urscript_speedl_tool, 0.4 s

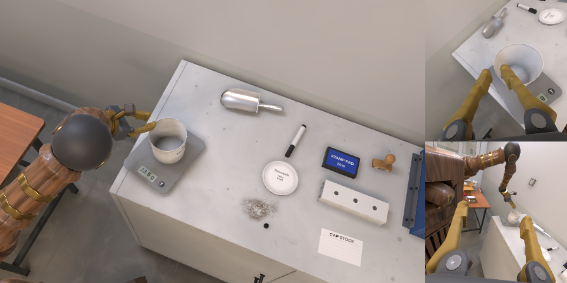R 72 692 -55, -67 7 74, 74 -2 67, 100. L -111 906 505, 70 59 41, 51 0 -86, 18. Camera 1064, 7 89 44, 100 -8 0

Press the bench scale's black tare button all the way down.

speedl(in_tool([0.000, 0.000, 0.000, 0.00, 0.00, 0.00]), a=5) # right
rq_move(0) # right
speedl(in_tool([-0.146, 0.161, -0.025, -0.27, -0.07, -0.06]), a=5) # left
rq_move(232) # left
